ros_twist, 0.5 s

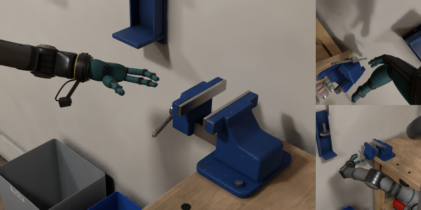R 637 -37 983, 1 -100 0, 98 1 -17, 81, tips 13 -10 103, 18 89 104, 3 89 106. Camera 3 -725 1545, 60 59 -55, 70 -71 0

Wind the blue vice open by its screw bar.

finished: true
